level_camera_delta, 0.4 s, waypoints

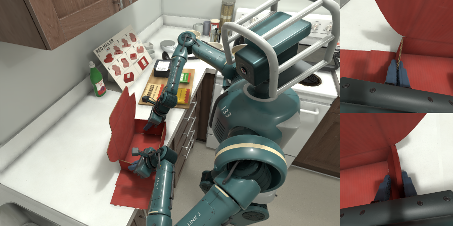R -135 741 699, -55 83 7, 14 0 99, 27. L -179 744 468, -72 66 23, 30 -1 96, 3. Base. Camera 788, -2 69 73, 100 3 0

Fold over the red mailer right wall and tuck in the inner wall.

R501510505499499499488 L500510499499500498503 B500500500
